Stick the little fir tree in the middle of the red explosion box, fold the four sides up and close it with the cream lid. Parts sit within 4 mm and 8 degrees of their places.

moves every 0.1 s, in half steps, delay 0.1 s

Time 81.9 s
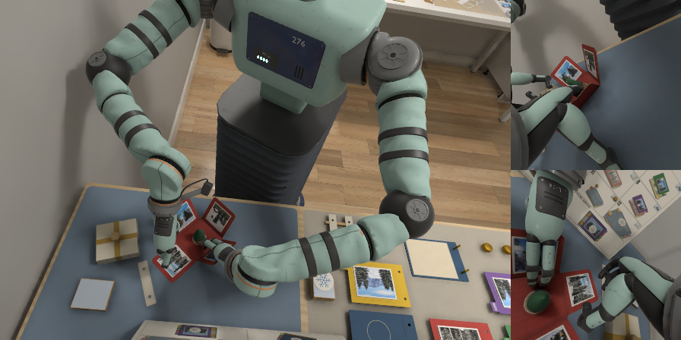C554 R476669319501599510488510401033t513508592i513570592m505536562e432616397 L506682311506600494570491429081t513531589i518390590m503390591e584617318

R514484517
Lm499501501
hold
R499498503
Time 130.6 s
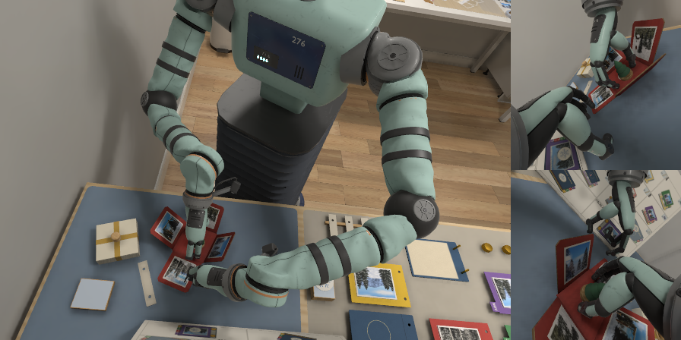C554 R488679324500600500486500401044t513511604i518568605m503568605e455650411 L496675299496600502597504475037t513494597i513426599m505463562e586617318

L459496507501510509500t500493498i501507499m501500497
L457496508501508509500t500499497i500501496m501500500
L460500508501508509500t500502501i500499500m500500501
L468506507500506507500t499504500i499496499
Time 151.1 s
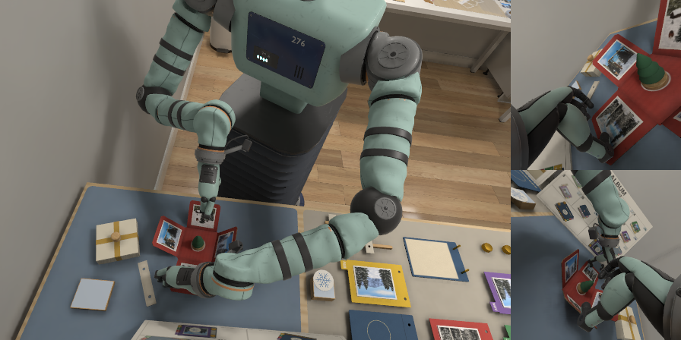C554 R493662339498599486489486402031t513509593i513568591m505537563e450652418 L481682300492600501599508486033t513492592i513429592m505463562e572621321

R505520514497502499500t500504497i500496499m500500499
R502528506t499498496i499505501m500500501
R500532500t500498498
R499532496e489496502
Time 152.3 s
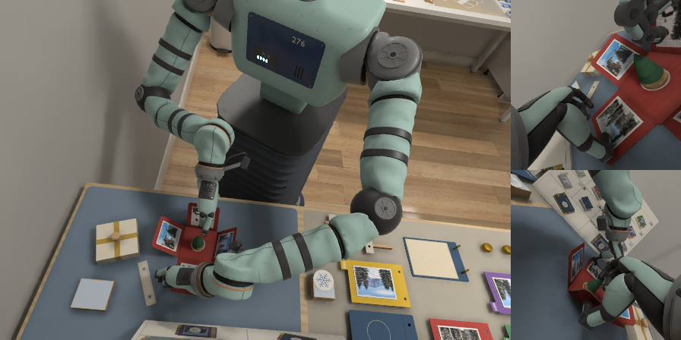C554 R493669333498599484488484402029t513511591i513568592m505537562e450651415 L481682300492600501599508486033t513492592i513429592m505463562e572621321

R498466480
R497468478
R496470476e498480472
R498474477e498478472
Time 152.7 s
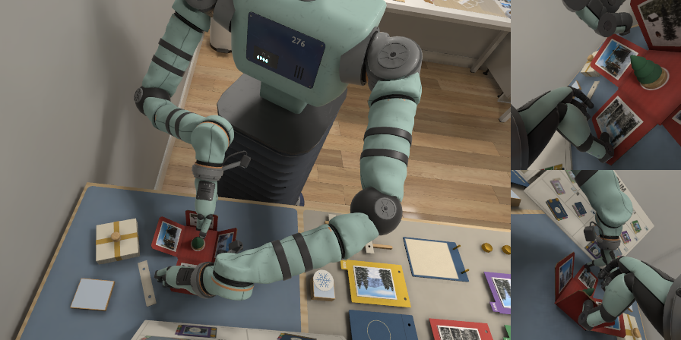C554 R492662328498599485488484402029t513511591i513568592m505537562e450648410 L481682300492600501599508486033t513492592i513429592m505463562e572621321

R499480484
hold
Lt499501500
hold
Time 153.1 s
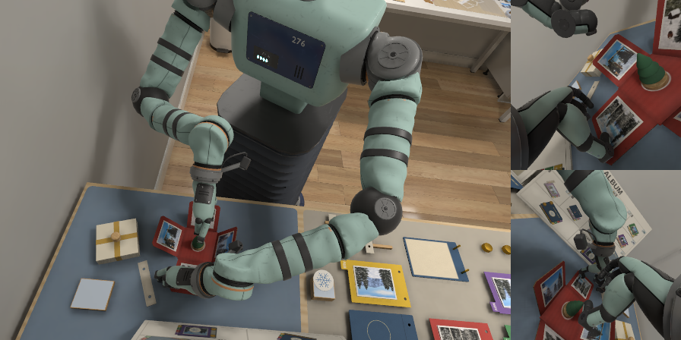C554 R492659325498599484488484402029t513511591i513568592m505537562e450646407 L481682300492600501599508486033t513492592i513429592m505463562e572621321

hold
R499502534
R501506568
R500506578
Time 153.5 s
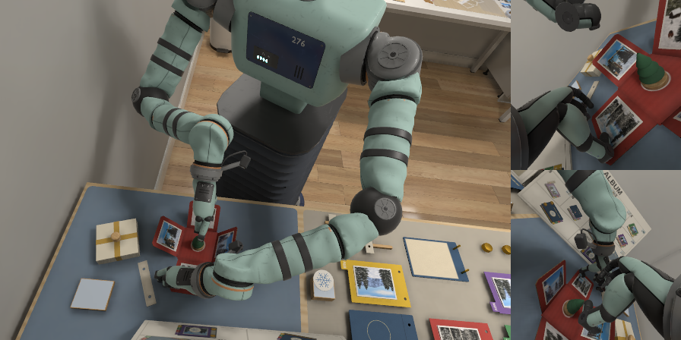C554 R492660327498599484488484402029t513511591i513568592m505537562e450647410 L481682300492600501599508486033t513492592i513429592m505463562e572621321

R498510574 Lt500501501
R499520552
R500530524
R501536504 Lt500501501
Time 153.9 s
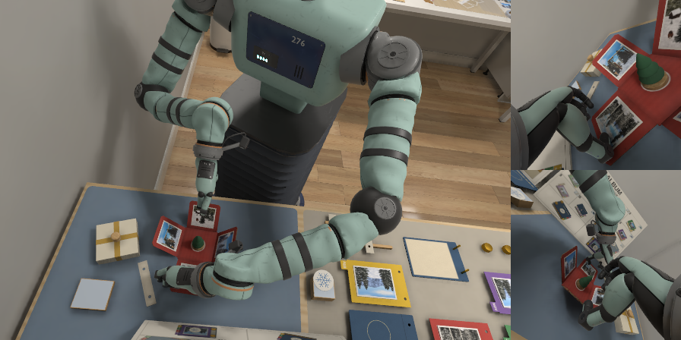C554 R492664342498599484488484402029t513511591i513568592m505537562e448653423 L481682300492600501599508486033t512492592i513429592m505463562e572621321

R499536491e491496501
R497524478504500499500e494490485
R496508469509500499500e503486469 Lt500501501
R496494466519500499500
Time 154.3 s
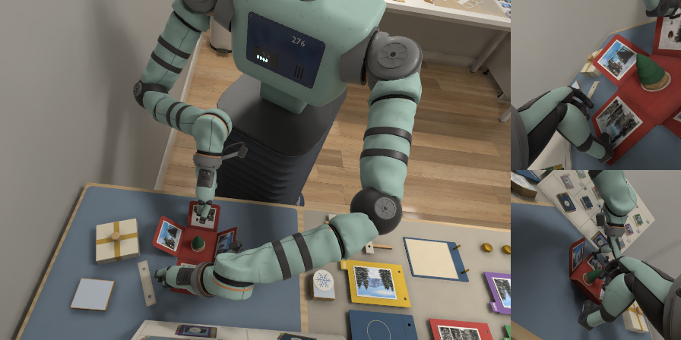C554 R491671339498599487488486402029t513511591i513568592m505537562e447652420 L481682300492600501599508486033t512492592i513429592m505463562e572621321

R497488468525500497500
R500488483518500497500
R502492496
Lt500501501
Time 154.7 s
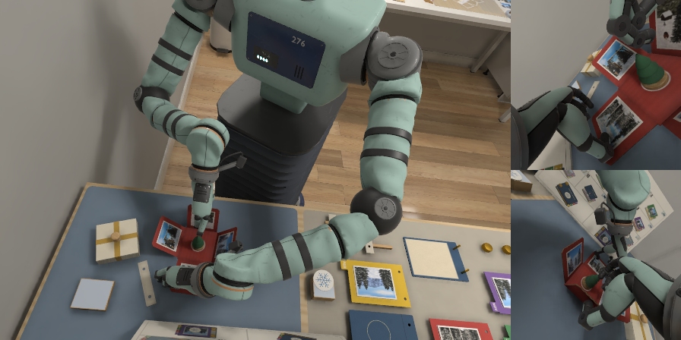C554 R491669334500600500487500401029t513511591i513568592m505537562e450649413 L481682300492600501599508486033t513492592i513429592m505463562e572621321

hold
Rt500503500i500497500
Rt501505500i501495500
Ri501495500
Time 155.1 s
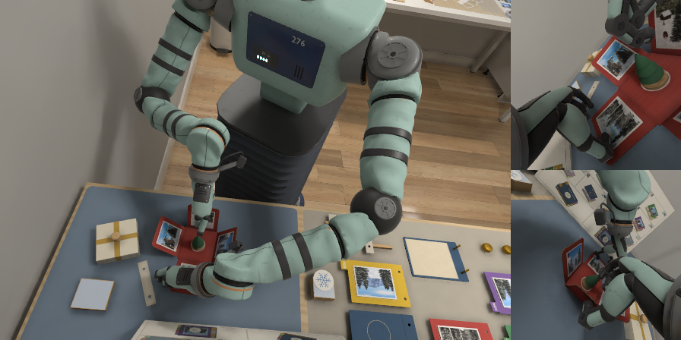C554 R491669334500600500487500401027t513512591i513567592m505537562e450649413 L481682300492600501599508486033t513492592i513429592m505463562e572621321

Rt501504500i501495500
Ri500495500 Lt501501500
Rt500502500i500495500
Rt499496500i500495500
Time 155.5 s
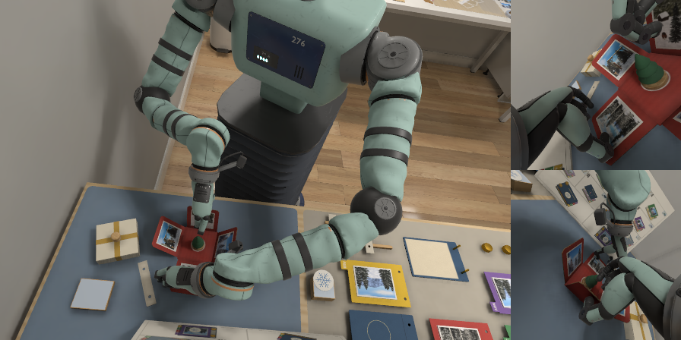C554 R491669334500600500487500401020t514516591i514561592m505537562e450649413 L481682300492600501599508486033t513492592i513429592m505463562e572621321

Rt499496500i501495500
Ri501495500
Ri501495500
Ri500495500 Lt500501501
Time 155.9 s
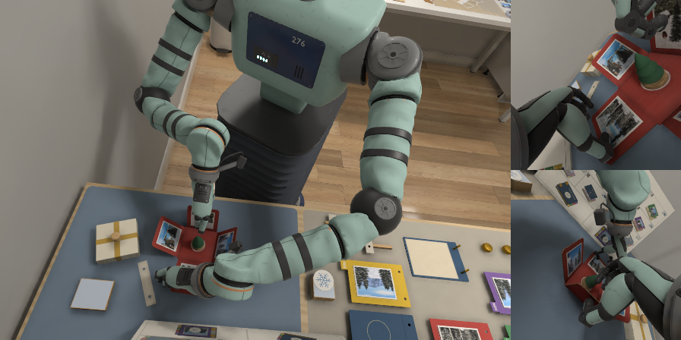C554 R491669334500600500487500401020t513513591i515554592m505537562e450649413 L481682300492600501599508486033t513492592i513429592m505463562e572621321

Ri500495500
Ri500495500
Ri501495500
Ri501495500
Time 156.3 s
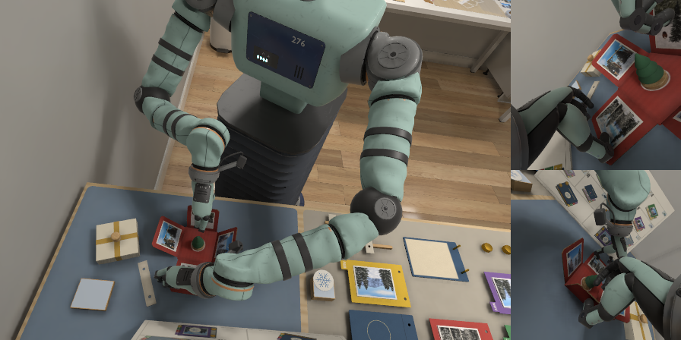C554 R491669334500600500487500401017t513513591i515549592m505537562e450649413 L481682300492600501599508486033t513492592i513429592m505463562e572621321

Ri501495500
Rt500502500i500499499
Rt500506499i500497498m500500498
Rt501505500i500498500m500499500
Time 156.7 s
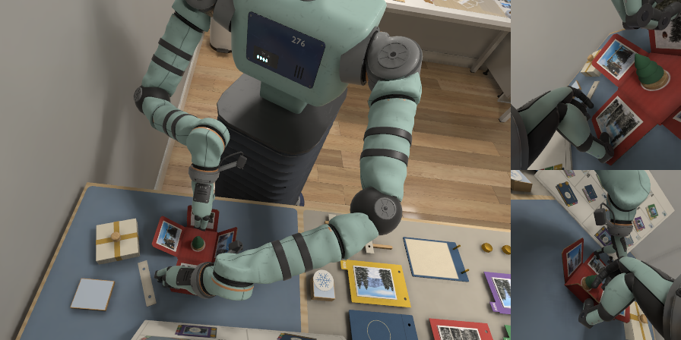C554 R491669334500600500487500401015t513513591i516544592m505537562e450649413 L481682300492600501599508486033t513492592i513429592m505463562e572621321

Rt501505500
Rt501505500m500500501
Rt501505500
Rt501505500
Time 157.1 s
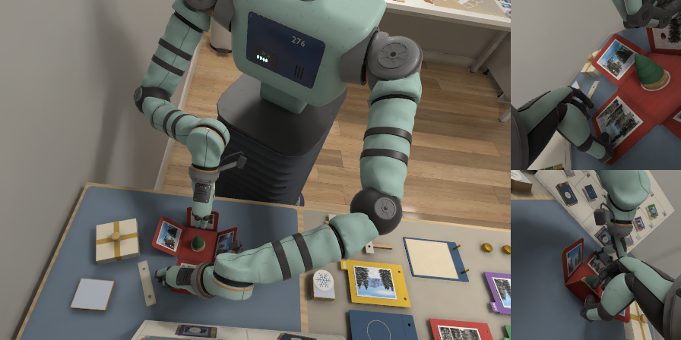C554 R491669334500600500487500401006t514521591i516543592m505536562e450649413 L481682300492600501599508486033t513492592i513429592m505463562e572621321

Rt500505500
Rt500505500
Rt500505500
Rt500506500
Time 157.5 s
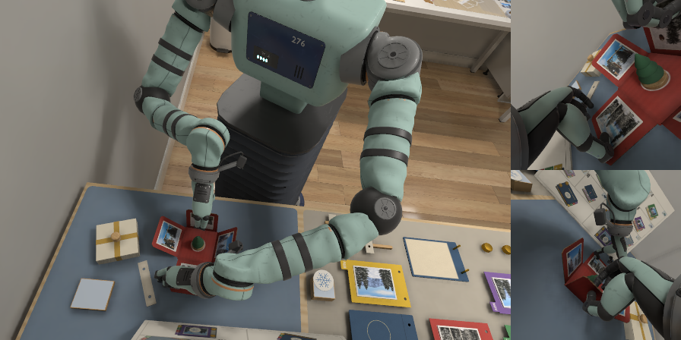C554 R491669334500600500487500401001t514526591i516542592m505536562e450649413 L481682300492600501599508486033t513492592i513429592m505463562e572621321

R498492501t500506500
R498486501t500506499
R500478500t500502498i500497498
R501472497t501503497i501495497m500500497
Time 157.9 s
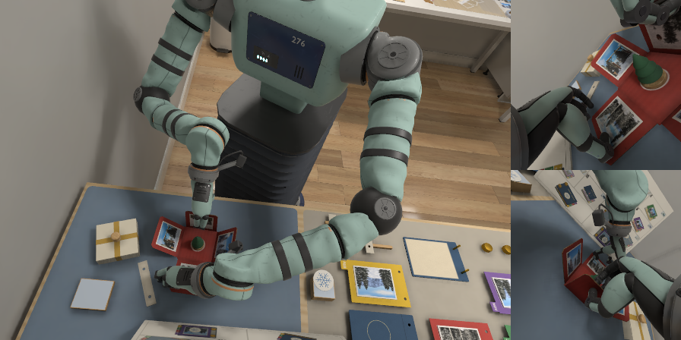C554 R491667334500600500487500401000t514531591i516543592m505537563e450649412 L481682300492600501599508486033t513492592i513429592m505463562e572621321

R501468494t501504497
R500468493i501495497m500500497
R499470491m500500497 Lt501501501
R498472489
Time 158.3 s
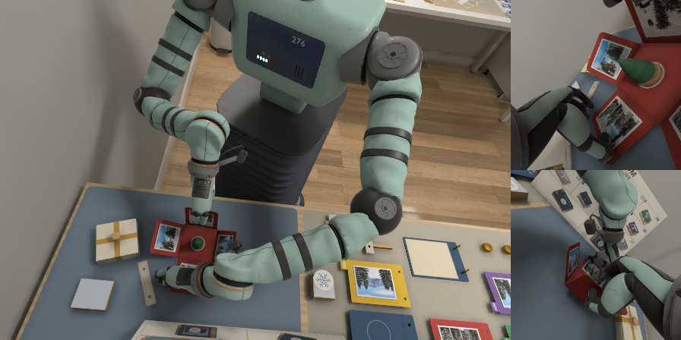C554 R491661332500600500487500401000t515530591i516541591m505537560e451647408 L481682300492600501599508486033t513492592i513429592m505463562e572621321

R500482493t500505498m500500497
hold
hold
Rm500500498
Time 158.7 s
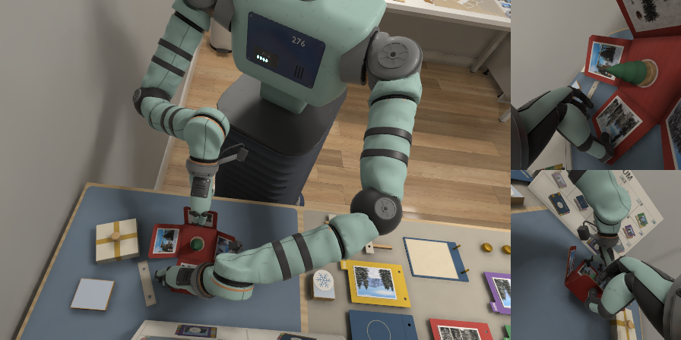C554 R490659331500600500487500401000t515530591i516541591m505538557e451646407 L481682300492600501599508486033t513492592i513429592m505463562e572621321

R499496503 L502496503
L502474503
R501498504m500500498 L502446503e509468484
R503506508 L502420503e511452480
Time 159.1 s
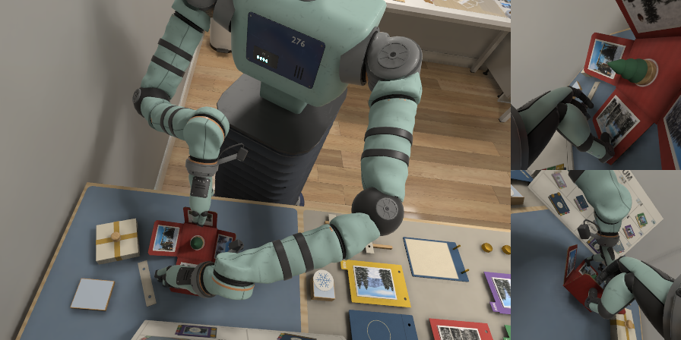C554 R490659331500600500487500401000t515531591i516541591m505538555e451646407 L481678300492600501599508486034t513493593i513429592m505463562e574617319

R504516512 L505412507t499499499e514450481
R502522513 L520426518501500497500
R499526513 L539448529500500493500
R500526510 L559470540499500488500
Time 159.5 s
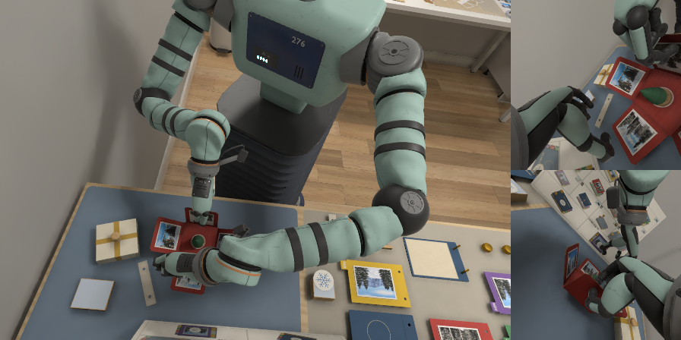C554 R491663333500600500487500401000t515531591i516541591m505538554e451648410 L484662303493600500599507487033t513492592i513429592m505463562e581607315

R502524506 L572486552501500487500
R501518504 L580494556500500486500
R501512504 L580496556500498486500
L579496555501498484500
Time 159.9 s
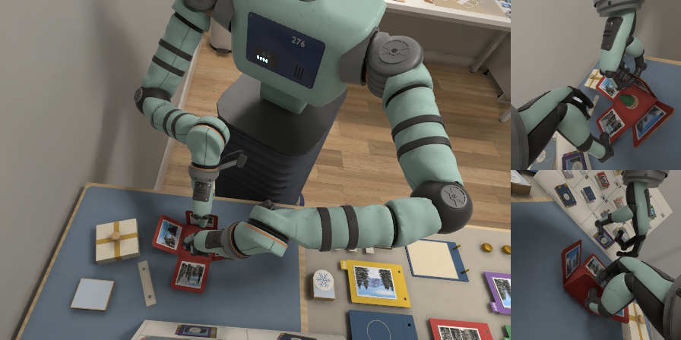C554 R491668334500600500487500401000t515531591i516541591m505538554e450650413 L500659313502600499599498487033t513492592i513429592m505463562e595600314

R499500503 L572496552501500484500
L546498534500500490500
hold
hold
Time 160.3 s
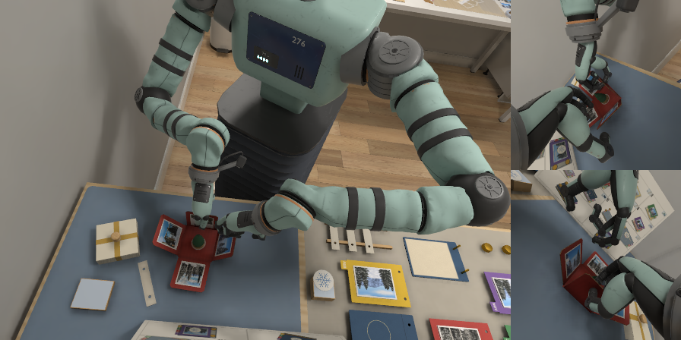C554 R491669334500600500487500401000t515531591i516541591m505538554e450650413 L513659321509600498599490488033t513492592i513429592m505463562e602597315

L499498503
hold
hold
Rt500503498i500497498m500500499
R501496502t500501500i500499500m500500499
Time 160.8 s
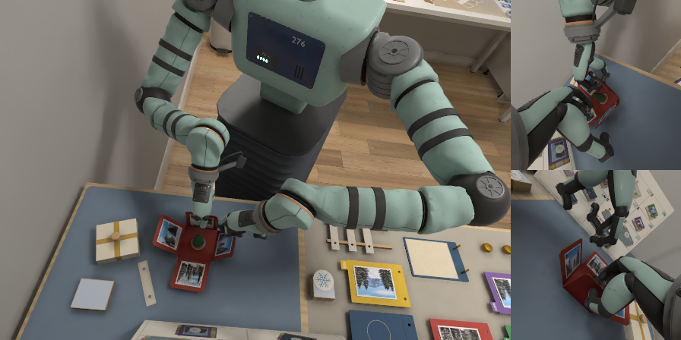C554 R491669334500600500487500401000t515531591i516541591m505538553e450650413 L513659322510599499599490488033t513492592i513429592m505463562e602597315

Rt500499500i500501500m500500501
R499492503t500498500m500500501
R499474503t500498500i500502500
R500458500500498500500t500497500i499503501e495486482
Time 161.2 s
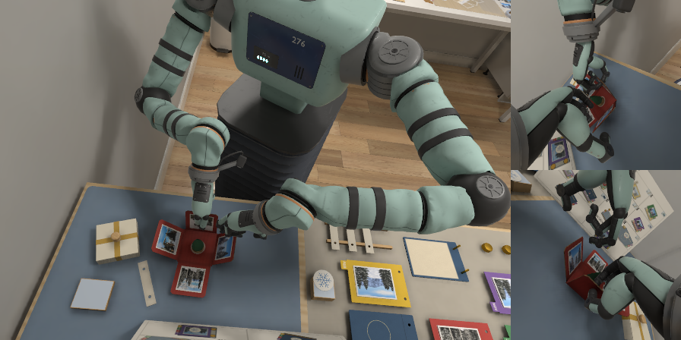C554 R491667334500600500487500401000t514529591i516542591m505538554e451649412 L513659321510599499599490488033t513492592i513429592m505463562e602597315

R495460486503492501500t500493501i499509501m500500502
R490472471504484499500t499491499i498515500m500499504
R486486451506474501500t499486500i498516499m500500504
R481496438508466502500t499486502i498518499m500499506
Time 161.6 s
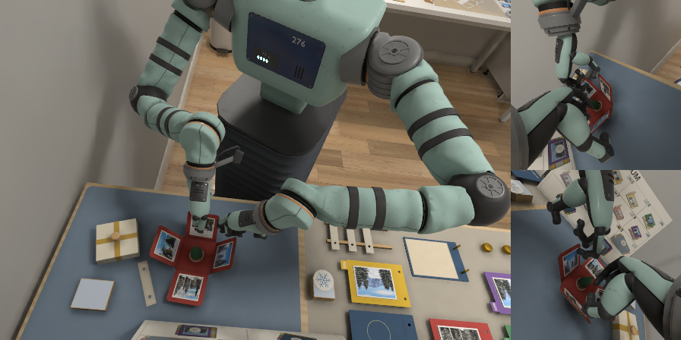C554 R489661327499600503499503400015t514519591i514556592m505537557e448643405 L513659321510599499599490488033t513492592i513429592m505463562e602597315

R478500433507464500500t499486504i498514501
R478502430507464500500t499493502i499509501
R478502430507464500500t500498499
R480500436506466501500t500501498m500500501
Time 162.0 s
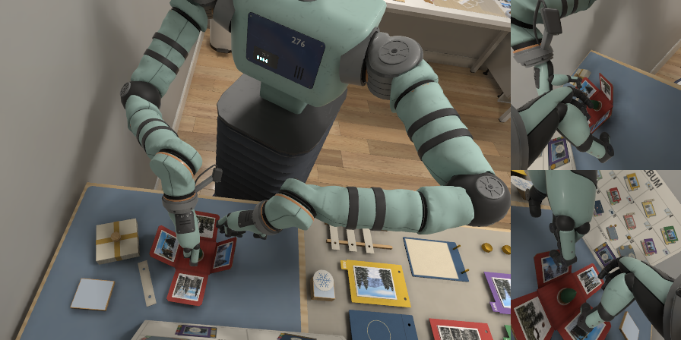C554 R485662314497599510524510403033t513507594i513570593m505536562e448635397 L513659321510599499599490488033t513492592i513429592m505463562e602597315

R488498462503478501500
hold
hold
hold
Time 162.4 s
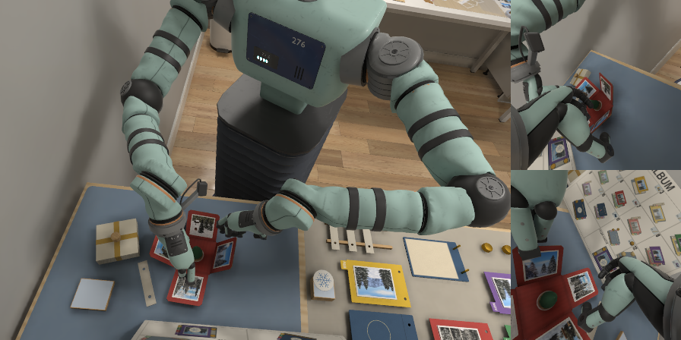C554 R483662306496599512536512407032t513508592i513570593m505536562e451628391 L513659321510599499599490488033t513492592i513429592m505463562e602597315

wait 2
Lt500501501i500498501m500500501
Lt501508506i500489503m500498507
Lt501520508i501478503m498478529
Lt501529503i504470499m498445533
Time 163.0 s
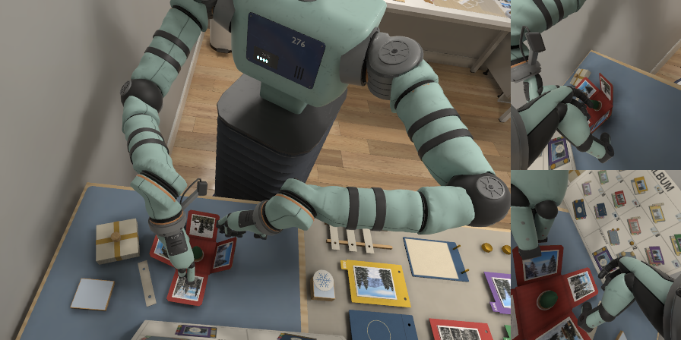C554 R483662306496599511536512407032t513508592i513570593m505536562e451628391 L513659321510599499599490488037t513494594i513426594m505463564e602597315

Lt500531492i505474495m499433518
Lt499521490m500450501
Lt499511492i502492496
Lm500490495
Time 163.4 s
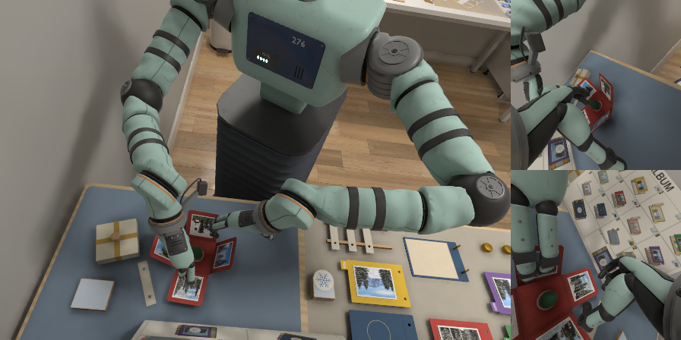C554 R483662307496599511536512407032t513508592i513570593m505536562e451628391 L513659321510599499599490488081t513528593i518393591m503396594e602597315

Li500498499
L500508490499502498500t500501498
L500526468
L499542464500502500500
